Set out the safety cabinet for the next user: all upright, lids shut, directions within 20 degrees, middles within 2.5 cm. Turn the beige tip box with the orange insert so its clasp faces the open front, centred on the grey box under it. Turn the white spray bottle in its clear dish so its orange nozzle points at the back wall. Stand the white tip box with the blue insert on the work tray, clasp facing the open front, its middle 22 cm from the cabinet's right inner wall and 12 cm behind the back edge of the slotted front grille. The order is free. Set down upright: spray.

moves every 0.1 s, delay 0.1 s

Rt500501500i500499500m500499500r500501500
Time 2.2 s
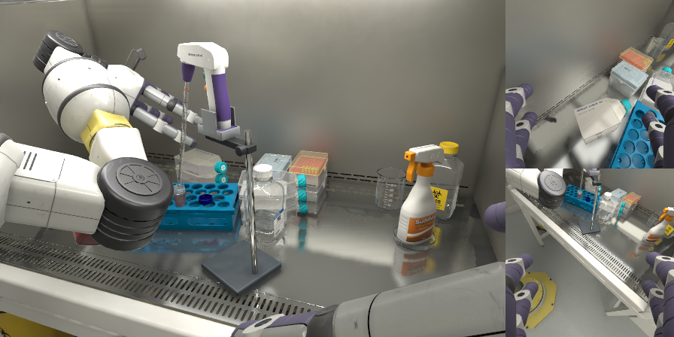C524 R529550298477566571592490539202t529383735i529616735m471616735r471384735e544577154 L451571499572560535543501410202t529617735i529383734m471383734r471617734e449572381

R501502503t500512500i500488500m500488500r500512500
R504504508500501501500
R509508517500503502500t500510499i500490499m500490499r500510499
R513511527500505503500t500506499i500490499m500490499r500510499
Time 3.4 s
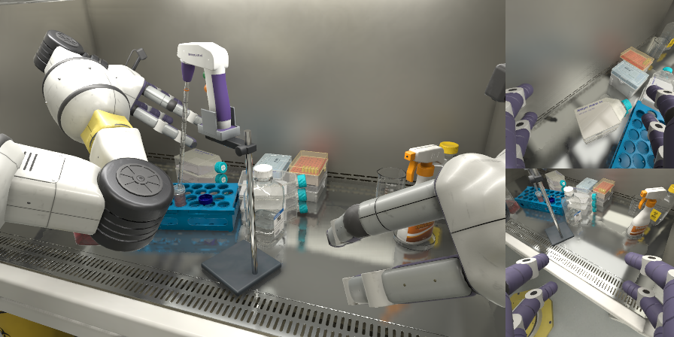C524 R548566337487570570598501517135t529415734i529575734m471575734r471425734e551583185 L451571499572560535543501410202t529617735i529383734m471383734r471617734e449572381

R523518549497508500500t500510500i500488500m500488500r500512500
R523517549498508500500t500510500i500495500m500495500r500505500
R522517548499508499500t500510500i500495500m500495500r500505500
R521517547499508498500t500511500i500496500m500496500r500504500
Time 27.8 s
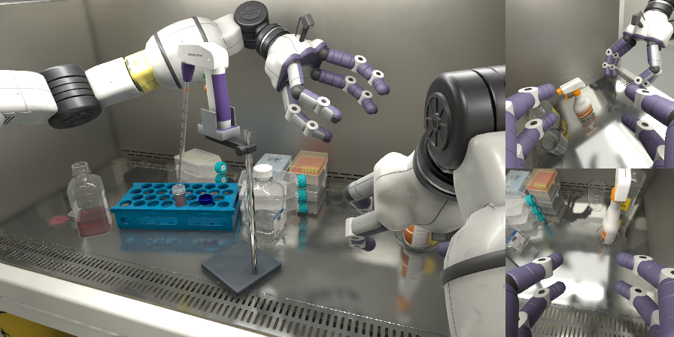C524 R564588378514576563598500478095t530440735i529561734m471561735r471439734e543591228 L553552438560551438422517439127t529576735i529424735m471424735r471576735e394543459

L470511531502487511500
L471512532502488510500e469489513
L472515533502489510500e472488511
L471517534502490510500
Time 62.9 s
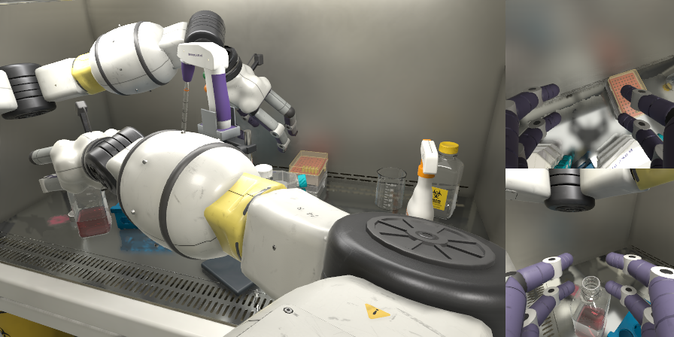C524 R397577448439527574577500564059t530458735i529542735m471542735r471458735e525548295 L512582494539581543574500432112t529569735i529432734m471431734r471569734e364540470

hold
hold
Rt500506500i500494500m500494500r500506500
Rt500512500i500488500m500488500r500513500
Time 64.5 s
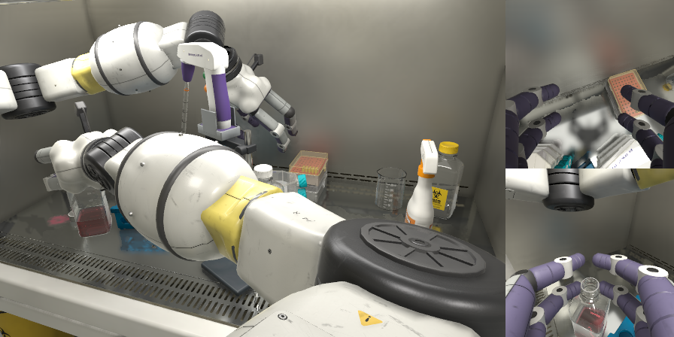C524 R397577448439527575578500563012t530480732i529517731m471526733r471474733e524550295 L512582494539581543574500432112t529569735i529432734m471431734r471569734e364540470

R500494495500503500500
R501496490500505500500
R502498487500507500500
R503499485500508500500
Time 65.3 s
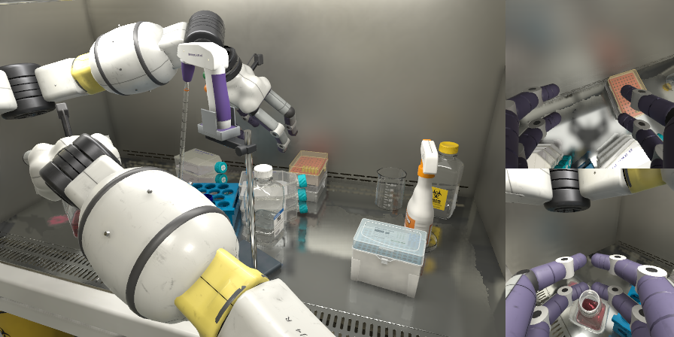C524 R399575439452528583587500550006t530483731i529515730m471514730r471486730e519575286 L512582494540581543573500432112t529569735i529432734m471431734r471569734e364540470

R500506497500502500500t500492503r500485506e495513495
R501506500
R500504500r500494501
Rr500498500
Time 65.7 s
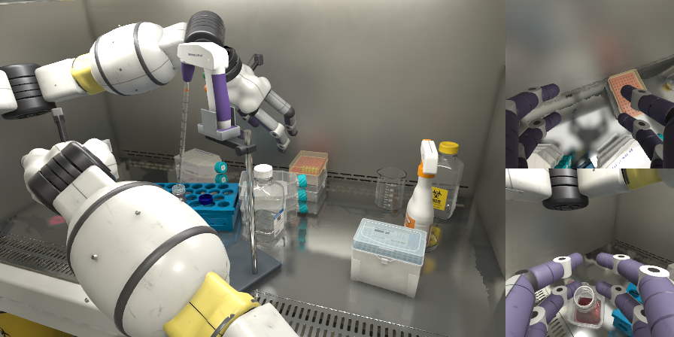C524 R399577438455528585588500547023t530476735i529524735m471524735r471472736e517581284 L512582494539581543574500432112t529569735i529432734m471431734r471569734e364540470

Rm500501500
Rr500501500
R501502500500500500500r500502500
Rr500503499
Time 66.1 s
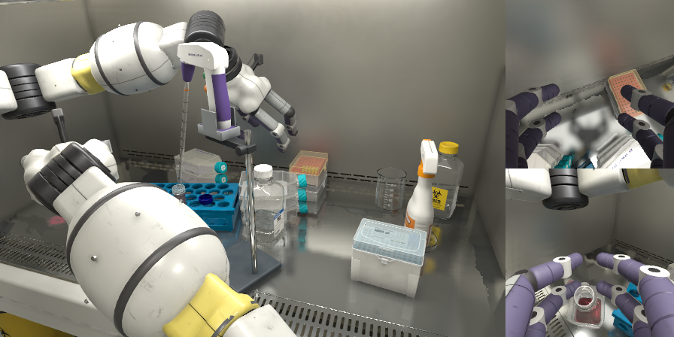C524 R399577438455528585588500547024t530476735i529525735m471525735r471471736e517582284 L512582494539581543574500432112t529569735i529432734m471431734r471569734e364540470

R500501501r500503499
R499500502501500500500r500504499
R497500504r500504499
R496499505502500501500r500504499
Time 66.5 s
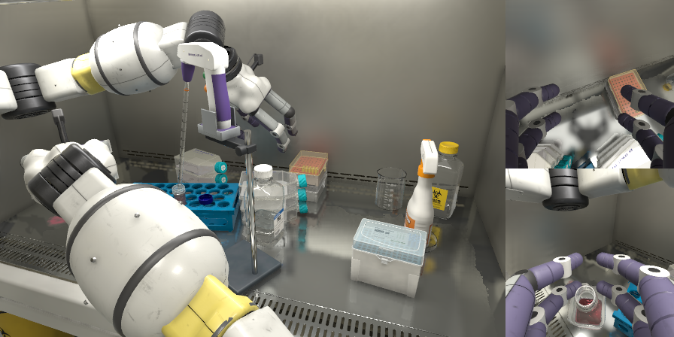C524 R399577438455527585588500547024t530476735i529525735m471525735r471473735e516582284 L512582494539581543574500432112t529569735i529432734m471431734r471569734e364540470

R494498507503500501500r500504499
R493499508504500502500
R492499509504500502500
R493501509504500502500
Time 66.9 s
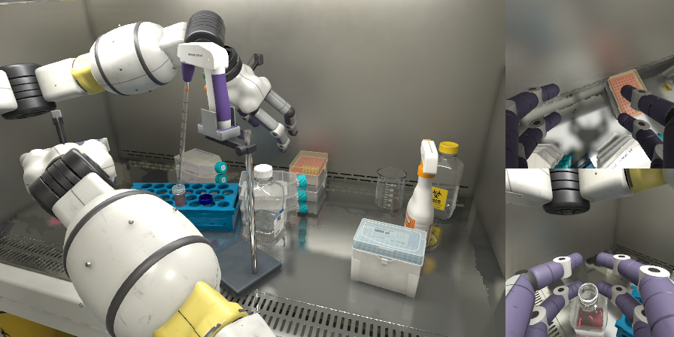C524 R396576442454522586588500547024t530476735i529525735m471525735r471476735e512585284 L512582494539581543574500432112t529569735i529432734m471431734r471569734e364540470

R493500509504500502500
R493501508503500502500e488509501
R493501508503501502500r500499500e488508501
R494501507503501501500e488509500
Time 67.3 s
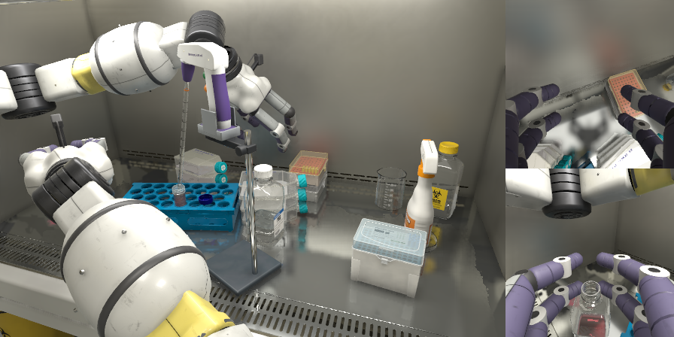C524 R393576446453517587588500548024t530476735i529525735m471525735r471477734e507589285 L512582494539581543574500432112t529569735i529432734m471431734r471569734e364540470

R496502505502500501500
R497501503501500501500
Rm500499499
hold
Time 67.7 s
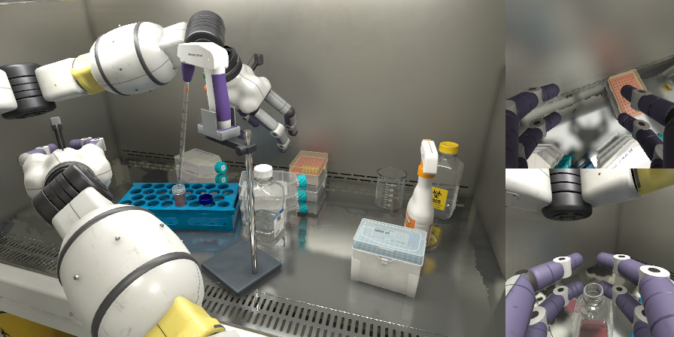C524 R391577448453514587588500547024t530476735i529525735m471525735r471476734e504591285 L512582494539581543574500432112t529569735i529432734m471431734r471569734e364540470

hold
hold
Rt500489500i500511500m500512500r500489500
Rm500514500
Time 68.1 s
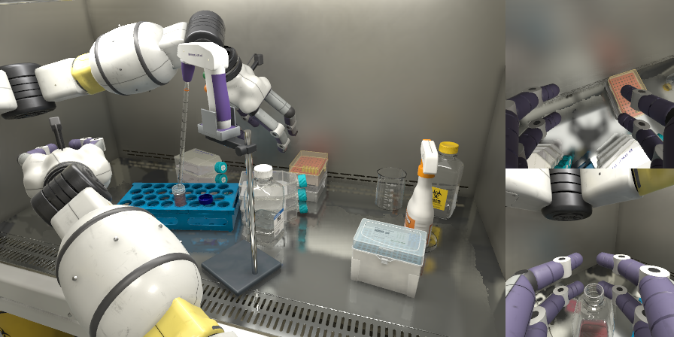C524 R391577448453514587588500547025t530475735i529525735m471526734r471475734e503591285 L512582494539581543574500432112t529569735i529432734m471431734r471569734e364540470

Rm500512500r500491500
Rm500503500
Rm500498500
hold
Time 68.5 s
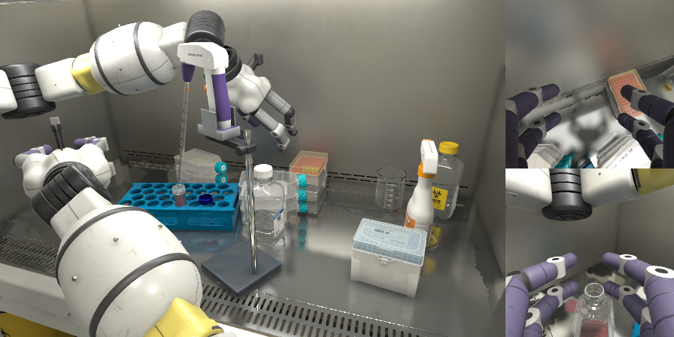C524 R391577448453514587588500547045t530465735i529536735m471538734r471465735e503592285 L512582494539581543574500432112t529569735i529432734m471431734r471569734e364540470

Rt500488500i500512500m500510500r500488500
Rt500476500i500524499m500523500r500476500
R501501499t500477500i500523499m500523500r500477500
R502501498500501500500i500515500
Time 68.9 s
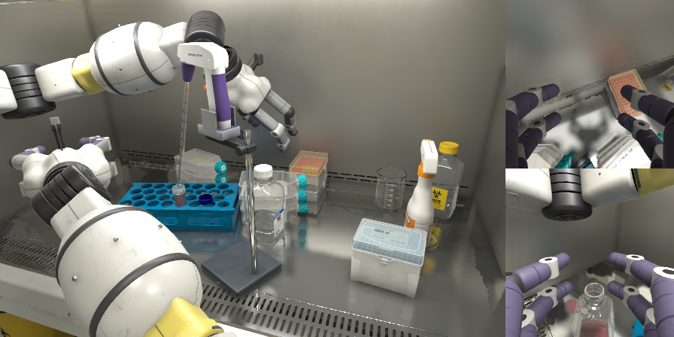C524 R391577448453514587588500547080t530446735i529552735m471552734r471448735e503592285 L512582494539581543574500432112t529569735i529432734m471431734r471569734e364540470

R502502498i500506500m500506500r500494500
R501502498501501500500
R502502498501501500500
R502502497500501500500
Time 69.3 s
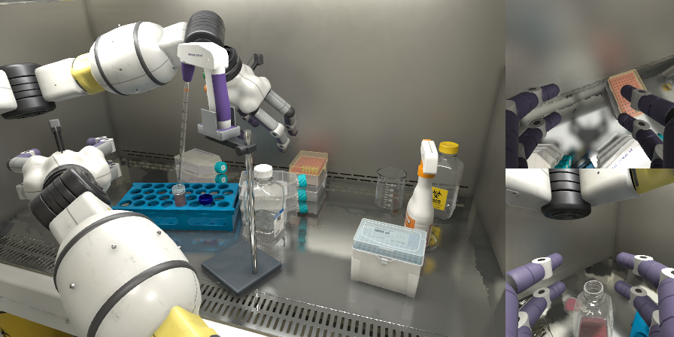C524 R392578447454514588589500546097t530439735i529562735m471561734r471439735e503593284 L512582494540581543574500432112t529569735i529432734m471431734r471569734e364540470

R502502497500501500500
R502502498500501500500
R502502498500501500500
R502502498500502500500
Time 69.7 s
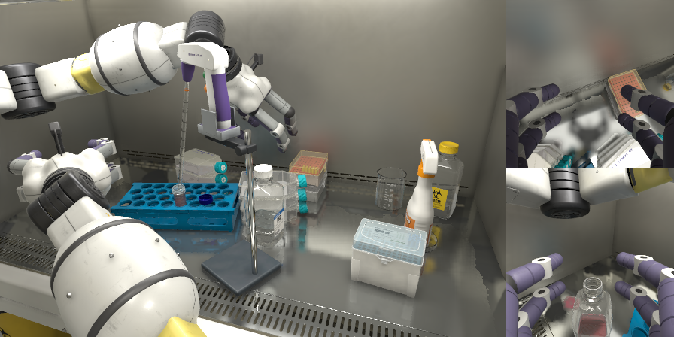C524 R393578446456514589589500545098t530439735i529562735m471561734r471439735e502596282 L512582494540581543574500432112t529569735i529432734m471431734r471569734e364540470

R502503498
R501503498
R502504498500501500500
R501506497
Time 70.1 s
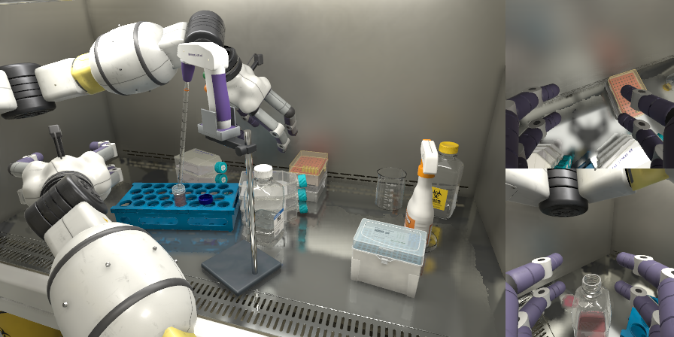C524 R394579445457514589590500543098t530439735i529562735m471561734r471439735e501598281 L512582494540581543574500432112t529569735i529432734m471431734r471569734e364540470

R500509497500501500500
R500512498500502500500
R501513498e493511493
R500514498e495510493
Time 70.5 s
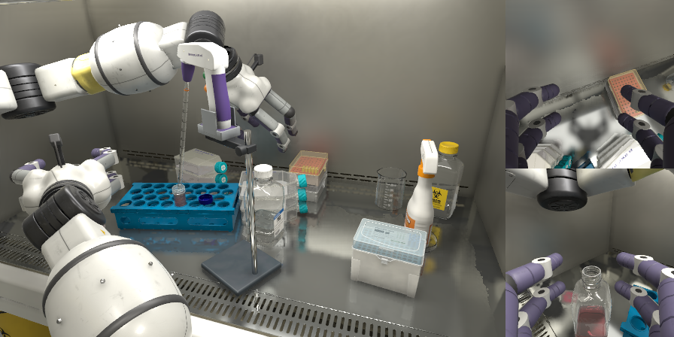C524 R394584444459514590591500541098t530439735i529562735m471561734r471439735e498602278 L512582494540581543574500432112t529569735i529432734m471431734r471569734e364540470

R501515498500501501500e495510492
R500516499
R500517499500501500500
R501517500
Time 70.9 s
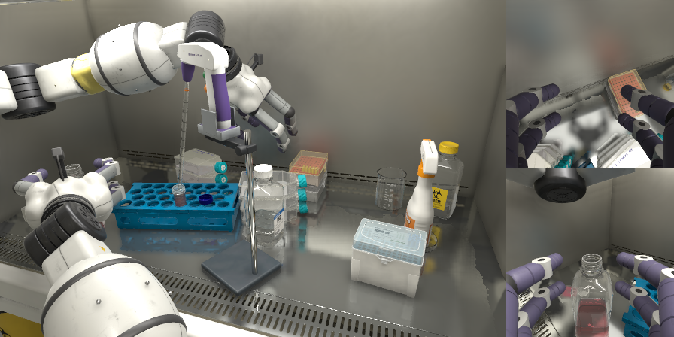C524 R395590443460514591591500540098t530439735i529562735m471561734r471439735e496606275 L512582494540581543574500432112t529569735i529432734m471431734r471569734e364540470

R500515500
R500511500
R500505500
R500502500
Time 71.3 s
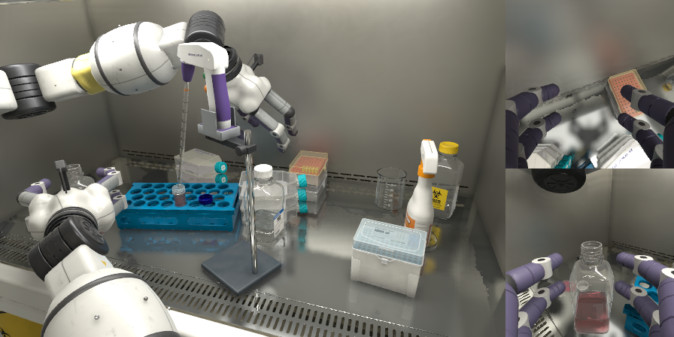C524 R395596443460514591592500540098t530439735i529562735m471561734r471439735e494609272 L512582494539581543574500432112t529569735i529432734m471431734r471569734e364540470

hold
Rt500512500i500488500m500488500r500512500
hold
Rt500512500i500488500m500488500r500512500
Rt500501500i500499500m500499500r500501500
